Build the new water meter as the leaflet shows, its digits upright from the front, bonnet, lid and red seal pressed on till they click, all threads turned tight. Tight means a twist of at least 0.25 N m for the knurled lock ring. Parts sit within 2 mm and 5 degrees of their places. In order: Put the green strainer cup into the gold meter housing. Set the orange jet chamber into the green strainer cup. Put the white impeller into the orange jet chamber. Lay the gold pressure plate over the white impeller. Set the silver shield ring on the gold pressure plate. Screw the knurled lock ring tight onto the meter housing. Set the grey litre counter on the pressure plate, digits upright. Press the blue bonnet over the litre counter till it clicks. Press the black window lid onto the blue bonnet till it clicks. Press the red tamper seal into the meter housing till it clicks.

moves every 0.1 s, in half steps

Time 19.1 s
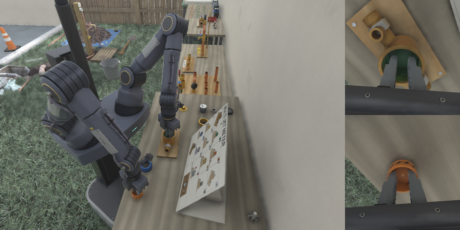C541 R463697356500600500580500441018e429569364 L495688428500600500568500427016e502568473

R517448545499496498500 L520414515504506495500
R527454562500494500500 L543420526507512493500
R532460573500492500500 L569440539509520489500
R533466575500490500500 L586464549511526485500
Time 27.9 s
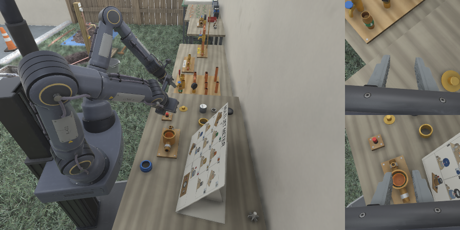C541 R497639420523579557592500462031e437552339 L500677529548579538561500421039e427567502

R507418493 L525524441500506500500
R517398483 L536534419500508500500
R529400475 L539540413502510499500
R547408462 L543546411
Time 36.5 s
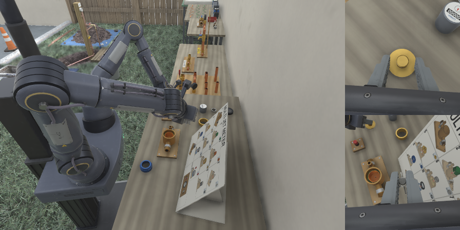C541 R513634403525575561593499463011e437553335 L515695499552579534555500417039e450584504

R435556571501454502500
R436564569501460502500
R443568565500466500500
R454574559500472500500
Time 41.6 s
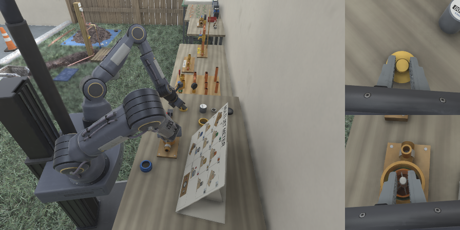C541 R495688430496575566600500506017e482580348 L518700500551579535555501417021e454588505

R500440473500500500540 L490450468
R499422457502502499540 L480438443
R501418443502500499540 L473444421e489462471
R501424428500500500540 L471454408e500472468
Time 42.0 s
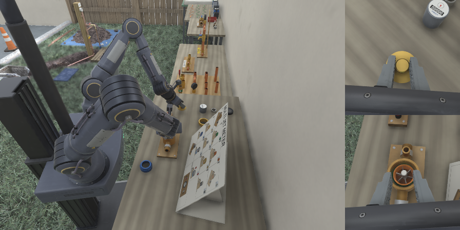C541 R495673422497575566600499506040e469567343 L514689489551579534555500417021e450579499

R503434422498500501535 L470462406500502500500
R504442416498504501500 L470468406500506500500
R507444409500512500500 L470470401500512500500
R508450407499528498500 L470474399500518500500
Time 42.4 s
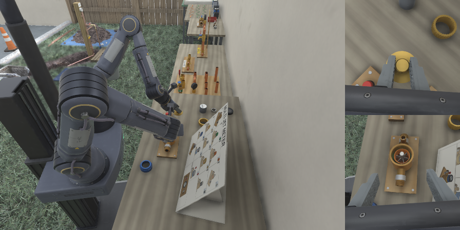C541 R496659404499575566600500502075e452558334 L508682468553579532551501414021e452574491

R509456408497542500500 L470478399500522500500
R513460410497558502500 L470482399499526498500
R517464412497570502500 L469484397499530498500
R513468422497570502500 L470490399500526500500
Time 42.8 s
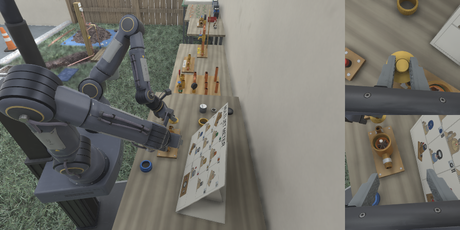C541 R499651384525577559592500461075e430554328 L501678446558578521534500406021e455572482

R511474429498564501500 L471496403500520500500e534510454
R509478433498556501500 L475508420498514501500
R507478437497548502500 L483516448498508501500
R508476431497546502500 L490512475
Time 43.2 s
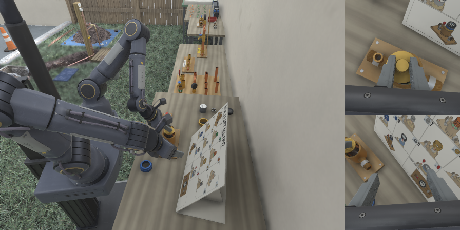C541 R501646371544577545571500430075e414554324 L497679430560579515524500403021e462575473

R506474422498544501500 L494504492
R502474430498532501500
R502478444498522501500
R501488470
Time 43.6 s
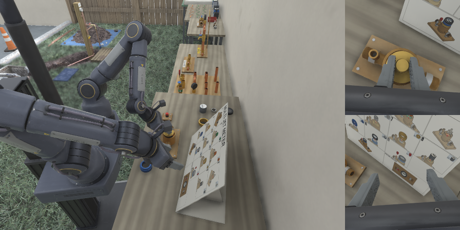C541 R503641355554578530549500413075e404554325 L496680428560579514523500403021e463576472

R499496491500504500500
R497498500
hold
hold
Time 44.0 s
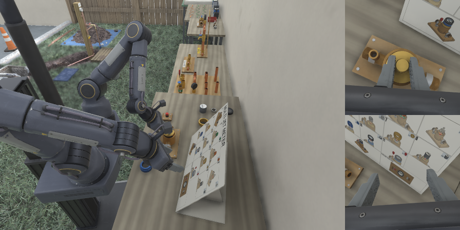C541 R503640353555579528546500411075e403554325 L496680428560579514523500403021e463576472

L500502503
L501506504
L500510503
L500512500
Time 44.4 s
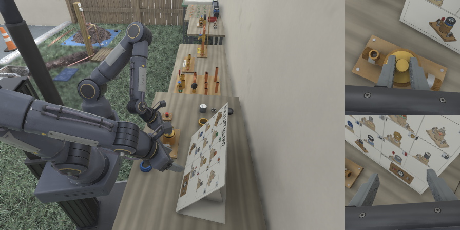C541 R503640353555579528546500411075e404554325 L496682428560579514523500403021e464577472

L500514500
L498514501
L498512501
L498508501500500500510
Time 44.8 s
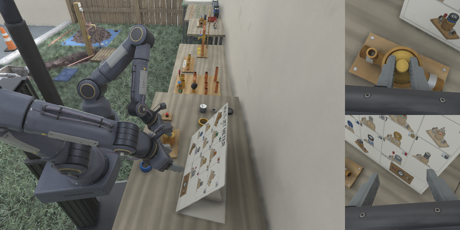C541 R503640353555579528546500411075e404554325 L497685428560579514523500403021e466579471

L498504501502500499506
L498504501
L498502501500500500500
hold
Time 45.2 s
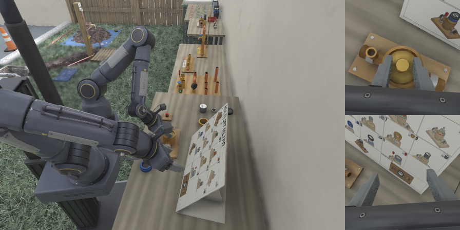C541 R503640353555579528546500411075e404554325 L497686428560579515523501403031e467580470

hold
hold
hold
hold
L492472499
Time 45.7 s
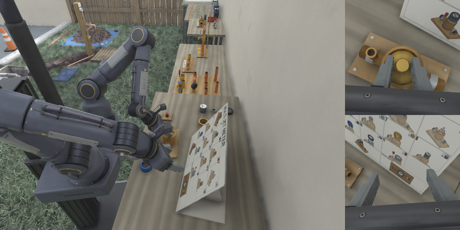C541 R503640353555579528546500411075e404554325 L497686428560579515523500403027e467580470

L491448501500504500520
L521454519500510500500
L556474541500516500500
L576488552500522500500e465496569
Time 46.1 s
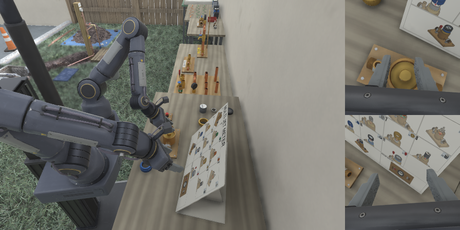C541 R503640352555579528546500411075e404554325 L502677432561579511517501401044e458573477

L578494555500526500500
L575498555499524498500
L570498551499520498500
L561500548500514500500
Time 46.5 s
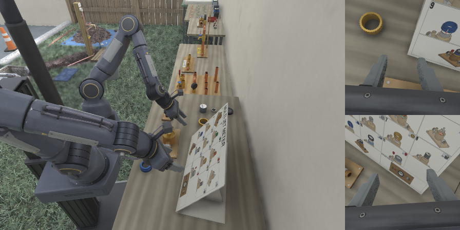C541 R503640353555579528546500411075e403554325 L518677444561579500499500400047e453574488

L549498539500508500500
L528498522
hold
hold
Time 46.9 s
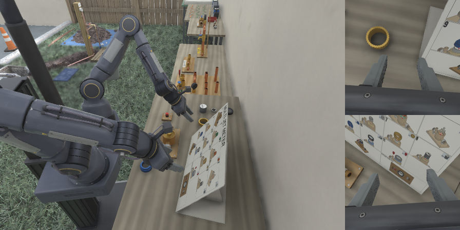C541 R503640353555579528546500411075e403554325 L526677449561579498496500400047e452574490

hold
hold
hold
B499505496
B496514488
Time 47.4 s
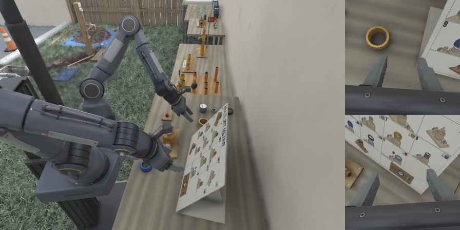C541 R503640352555579528545500411075e403554325 L525677449561579498496500400047e452574490

B493525479
B491535471
B489544464
B487551459
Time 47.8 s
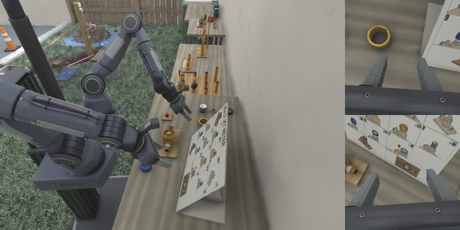C541 R493640358557579523538500407075e391554339 L523677452561579492487500401047e454574499

B486557453
B485562448
B485565446
B485564447
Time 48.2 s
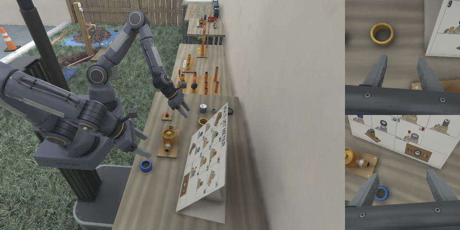C541 R478640367560579516525500403075e373554365 L521677456559579484474500403047e459574514

B485566445
B485563448
B486559451
B487554455
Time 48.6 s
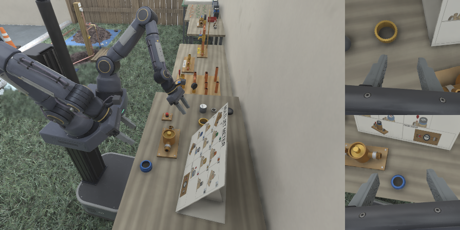C541 R463640382561579506510500400075e358554396 L519677463556579475459500409047e467574529

B488547462
B490539468
B493529475
B495520483
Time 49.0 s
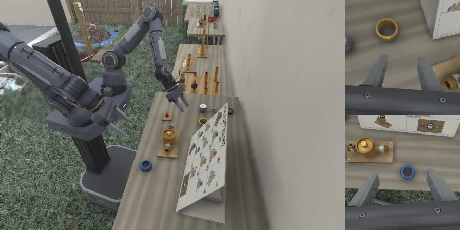C541 R452640394562579498498500400075e351554416 L518677468553579469449500414047e473574538

B497509492
hold
hold
hold
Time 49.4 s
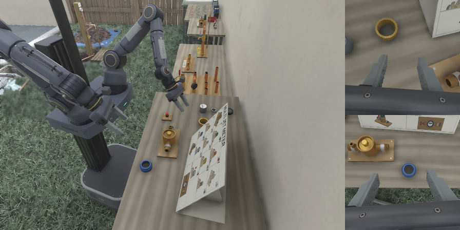C541 R451640395562579498496500400075e350554419 L517677467552579468447500415047e474574539

hold
L523500518500496500500
L550504533499492498500
L571510545498486497500
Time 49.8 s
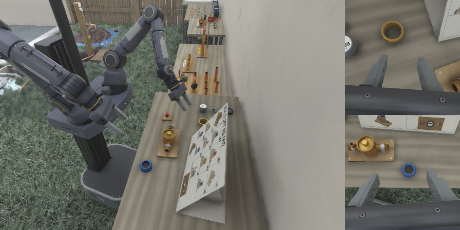C541 R451640395562579498496500400075e350554419 L523677471554579469450500413047e474575541

L580514551498482497500
L585520555498474497500
L584522556499470496500
L582526554498468494500
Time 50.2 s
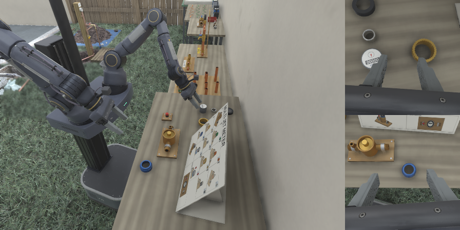C541 R451640395562579498496500400075e350554419 L541682482560577478466500406047e479580542

L582530550498468494500
L577540543499474496500
L573546537499480496500e537558496
L554548525499488496500e533558499
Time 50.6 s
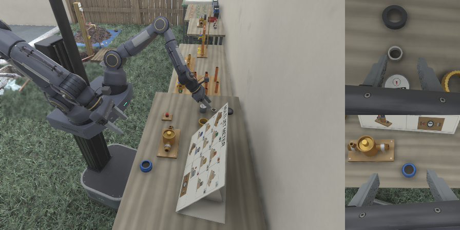C541 R451640395562579498496500400075e350554419 L556689491565575489484500401047e486591541

L535542515500492497500
L515522504
hold
hold
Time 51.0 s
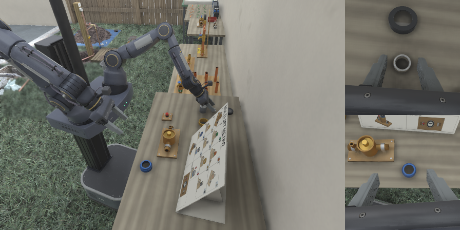C541 R451640395562579498496500400075e350554419 L563696493567574493489500401047e489597540

hold
hold
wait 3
L503506498
L509514499498500501500
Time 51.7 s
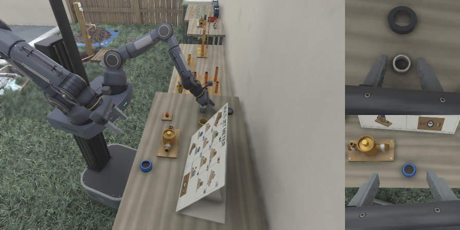C541 R451640395562579498496500400075e350554419 L564697493567574493489500401047e490597540

L509516499
L506516501500500500478
L503510500
L500504500
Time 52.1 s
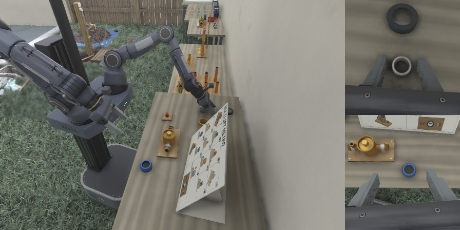C541 R451640395562579498496500400075e350554419 L565700493566574492489500401046e491600539

hold
L498498501
hold
hold
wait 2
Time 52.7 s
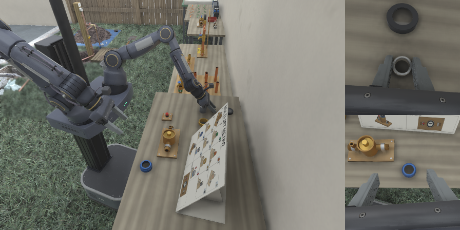C541 R451640395562579498496500400075e350554419 L565700493566574492489500401030e491601539

L491470494500502500500
L482440485500506500500
L465428468500508500500
L447434452500510500500e473450497
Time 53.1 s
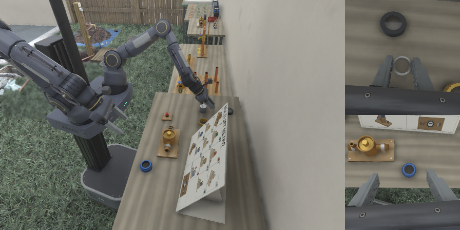C541 R451640395562579498496500400075e350554419 L560689488566574489484500401030e487592539

L435444438500514500500
L428456433500518500500
L425464428500522500500
L425468428500526500500
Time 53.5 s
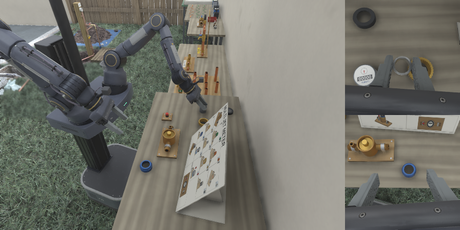C541 R451640395562579498496500400075e350554419 L545680473564574480470500405030e482584536

L425474428498530501500
L422478428498530501500
L420482424500532500500e492490486
L421486426500530500500
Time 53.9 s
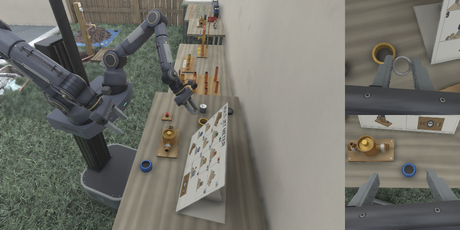C541 R451640395562579498496500400075e350554419 L530676459558574468452500413030e479579533

L422490428500528500500
L420490429500528500500
L420494429500524500500
L422498431498518501500
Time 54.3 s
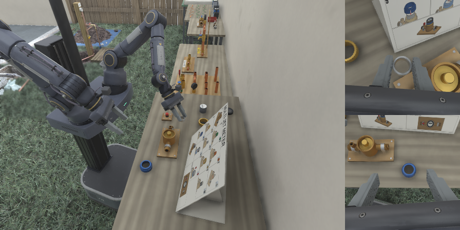C541 R451640395562579498496500400075e350554419 L511674441550574456434500425030e478578527

L423502429497514500500
L427508434499512498500
L440516447500510500500e509522454
L457520464500506500500
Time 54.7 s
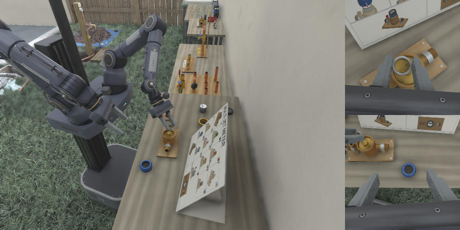C541 R451640395562579498496500400075e350554419 L497677428546574452428500431030e479581516

L478514483
hold
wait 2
L498498501
hold
